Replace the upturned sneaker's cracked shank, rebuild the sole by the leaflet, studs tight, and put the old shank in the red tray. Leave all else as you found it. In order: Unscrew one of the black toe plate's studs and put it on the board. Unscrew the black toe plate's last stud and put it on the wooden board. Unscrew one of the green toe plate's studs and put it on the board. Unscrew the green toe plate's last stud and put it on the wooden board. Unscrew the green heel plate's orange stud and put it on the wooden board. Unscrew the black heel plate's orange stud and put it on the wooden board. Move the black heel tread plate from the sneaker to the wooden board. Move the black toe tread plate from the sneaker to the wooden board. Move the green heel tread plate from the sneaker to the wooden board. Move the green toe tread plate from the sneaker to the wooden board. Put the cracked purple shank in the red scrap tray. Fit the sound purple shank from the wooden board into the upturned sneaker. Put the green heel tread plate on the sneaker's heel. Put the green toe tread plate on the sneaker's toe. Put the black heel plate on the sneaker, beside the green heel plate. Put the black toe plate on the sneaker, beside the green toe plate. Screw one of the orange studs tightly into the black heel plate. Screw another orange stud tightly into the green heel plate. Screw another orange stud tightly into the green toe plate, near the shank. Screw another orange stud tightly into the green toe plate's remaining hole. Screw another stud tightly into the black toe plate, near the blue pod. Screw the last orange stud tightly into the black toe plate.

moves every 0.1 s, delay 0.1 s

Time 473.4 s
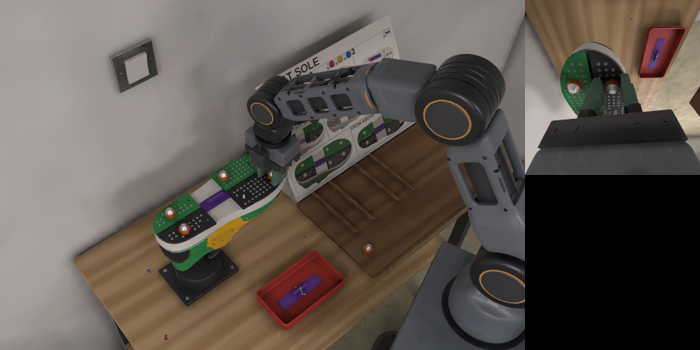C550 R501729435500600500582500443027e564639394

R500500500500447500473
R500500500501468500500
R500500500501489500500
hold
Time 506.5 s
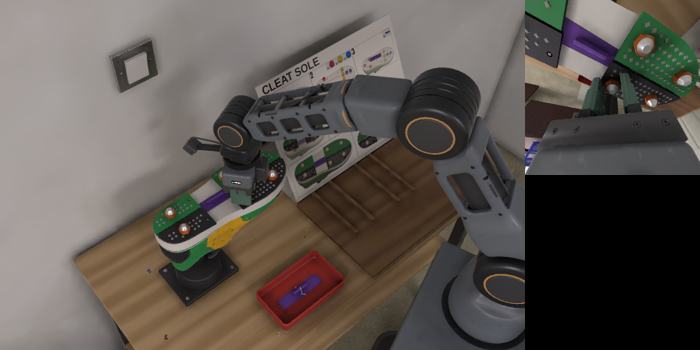C550 R487728422500600500509500600027e557642390

R500500500500444500500
R500500500500443500500
R500500500500443500500
R500500500500443500500
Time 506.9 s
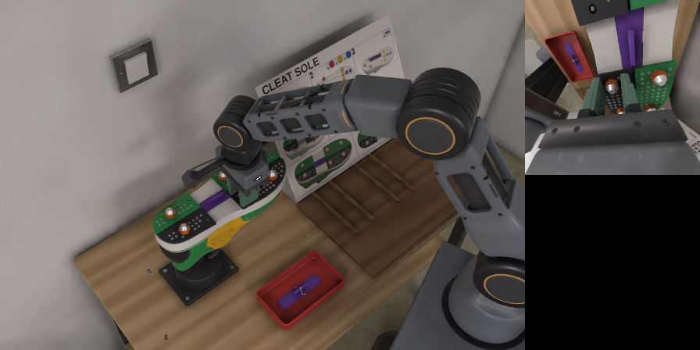C550 R487728422500600500431500572027e557642390

R500500500500444500500
R500500500500444500500
R500500500500444500500
R500500501500443500500
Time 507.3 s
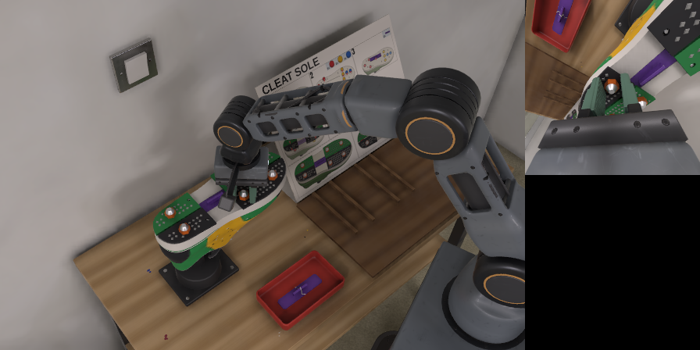C550 R487728422500600500400500494027e557642390

R500500501500443500500
R500500500500443500500
R500500500500443500500
R500500500500444500500
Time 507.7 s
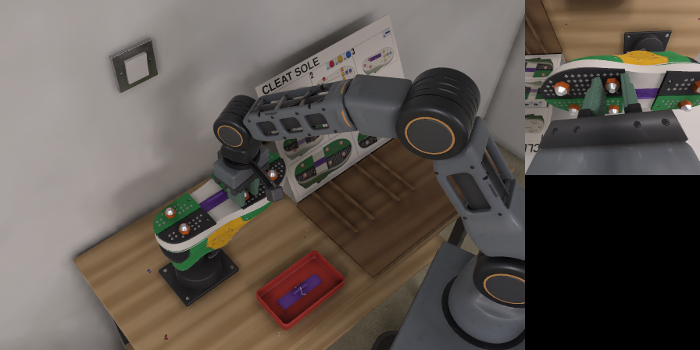C550 R487729422500600500441500419027e557642390

R500500500501444500500
R501500500501443500500
R501500500500443500500
R500500500500444500500
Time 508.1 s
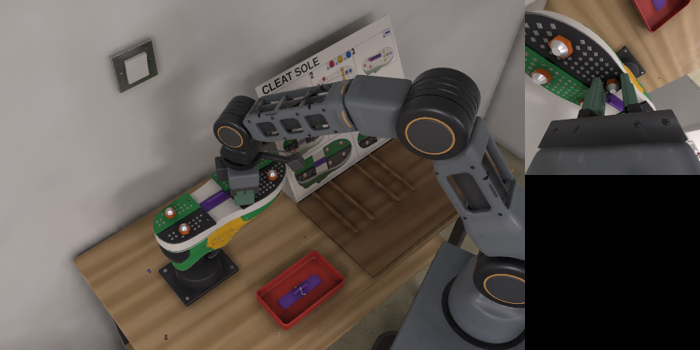C550 R487729422500600500524500403027e557642390

R499500500500443500500
R500500500500443500500
R500500500500443500500
R500499500500443500500
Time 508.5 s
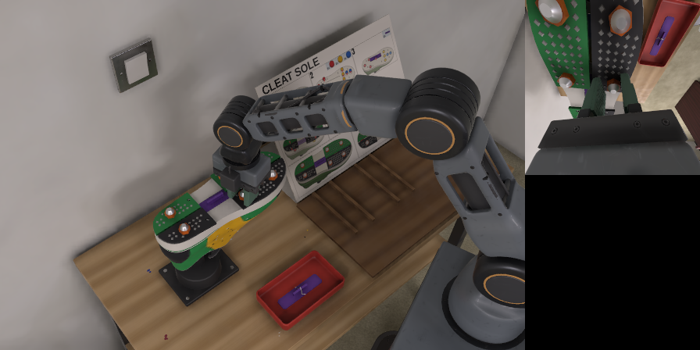C550 R487729422500600500590500456027e557642390

R500500500500448500473
R500500500500468500500
R500500500500489500500
hold
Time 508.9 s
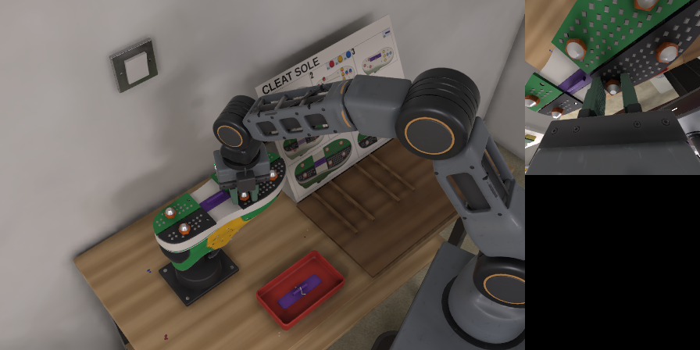C550 R487729422500600500597500525026e557642390

hold
hold
R500500500500504501500
R500500500500524501500
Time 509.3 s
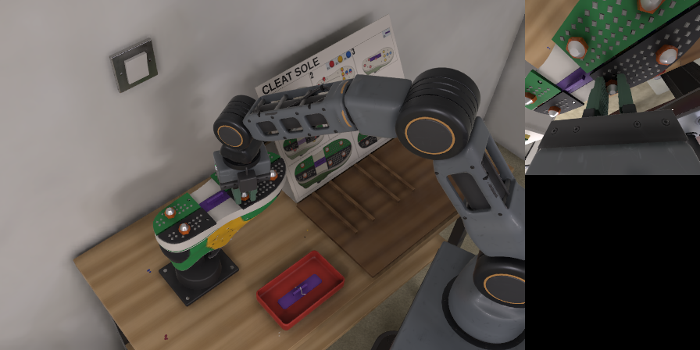C550 R487729422501600500596500527018e557642390

R499500500500546500500
R499500500500555500500
R499500500500557500500
R499500500500557500500
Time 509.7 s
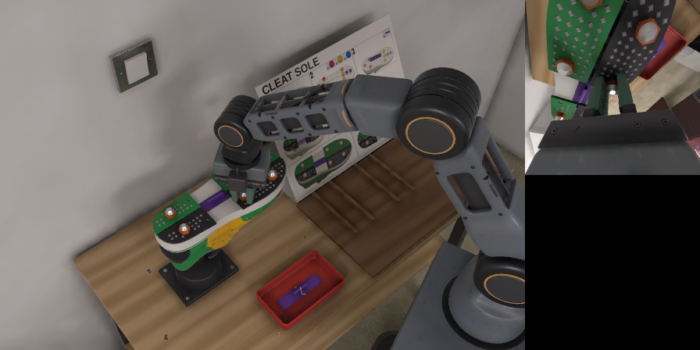C550 R487729422500600500595500470018e557642390

R499500500500557500500
R499500500500556500500
R498500500500556500500
R498500500500557500500
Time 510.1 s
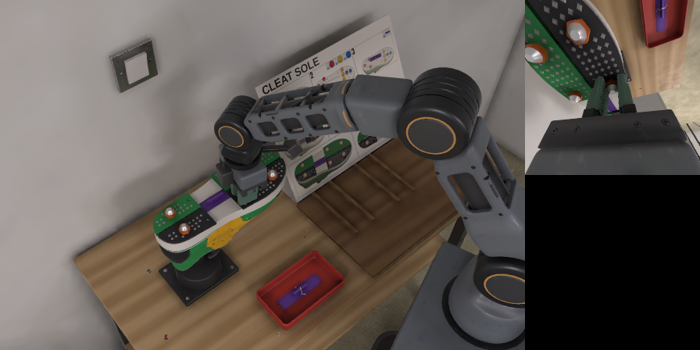C550 R488729422500600500538500408018e557642390

R498500500500557501500
R498500501500557501500
R498500501500557501500
R498500501500557501500
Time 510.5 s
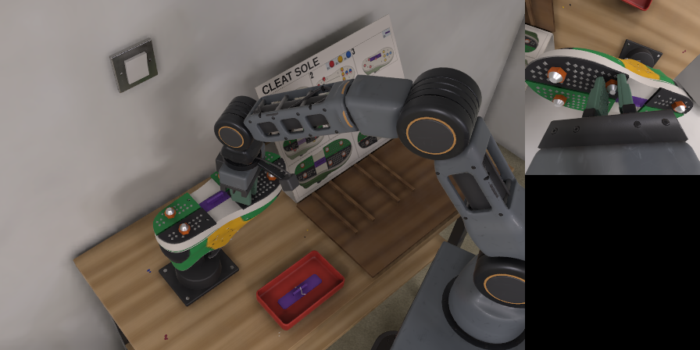C550 R488729422500600500453500412018e557642390

R498500501500556500500
R498500501500557500500
R499500501500557501500
R499500501500556501500
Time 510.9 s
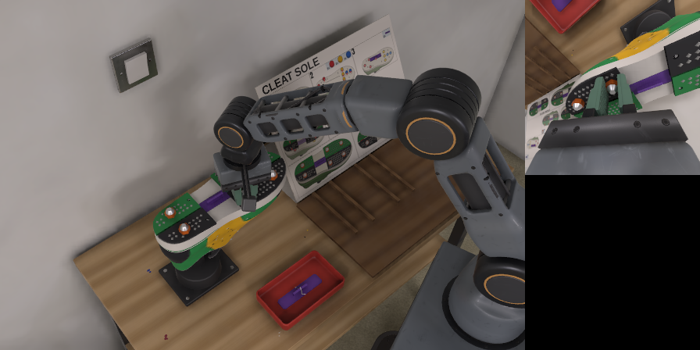C550 R487729422500600500402500479018e557642390

R499500501500557500500
R499500501500557500500
R499500501500556501500
R500500501500557501500
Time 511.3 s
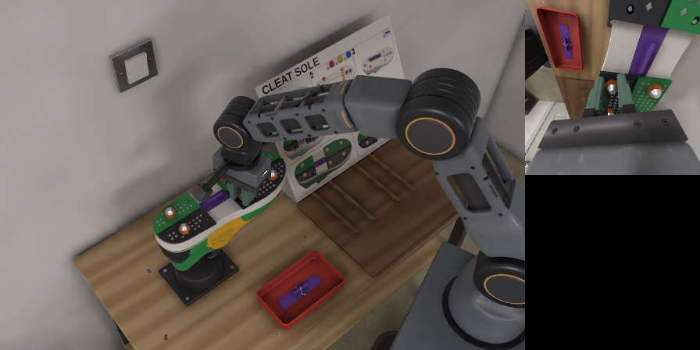C550 R487729422500600500421500561018e557642390

R500500501500557500500
R500500501500556500500
R500500501500553500510
R500500501500533500509
